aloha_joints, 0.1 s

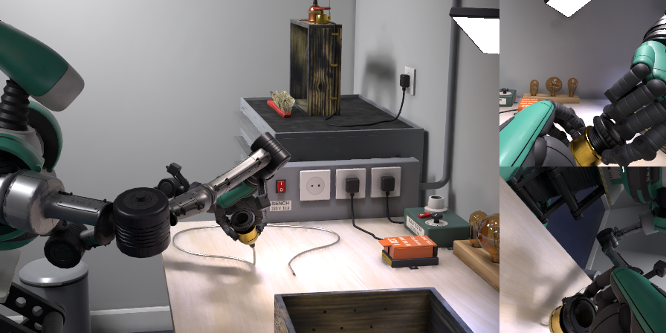R joints 95 32 -69 77 120 -88 -130, 562 -33 918, 32 54 -78, -93 33 -16, 30, tips 15 15 124, 15 77 125, 6 45 63, -10 42 56, -22 42 51. L joints 27 12 -19 118 32 -48 37, 573 -9 891, 28 -78 -57, -92 -4 -39, 40, tips 15 -19 124, 21 -73 125, 4 -75 125, -12 -68 122, -28 -70 109. Torso joints 152. Camera 309 -1719 1455, 15 96 -24, 99 -16 0
[0.472, 0.209, -0.337, 2.060, 0.553, -0.844, 0.648, 0.42, 0.015, -0.019, 0.124, 0.021, -0.073, 0.125, 0.004, -0.075, 0.125, -0.012, -0.068, 0.122, -0.028, -0.070, 0.109, 1.657, 0.562, -1.210, 1.344, 2.102, -1.545, -2.261, 0.31, 0.015, 0.015, 0.124, 0.015, 0.077, 0.125, 0.006, 0.045, 0.063, -0.010, 0.042, 0.056, -0.022, 0.042, 0.051, 0.152]

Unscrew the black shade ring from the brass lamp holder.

[0.472, 0.209, -0.338, 2.058, 0.552, -0.843, 0.647, 0.26, 0.016, -0.040, 0.119, 0.021, -0.060, 0.122, 0.004, -0.070, 0.124, -0.012, -0.068, 0.122, -0.028, -0.069, 0.109, 1.688, 0.532, -1.226, 1.328, 2.051, -1.610, -2.354, 0.16, 0.015, 0.026, 0.123, 0.016, 0.066, 0.124, 0.006, 0.045, 0.063, -0.010, 0.042, 0.056, -0.021, 0.041, 0.051, 0.152]
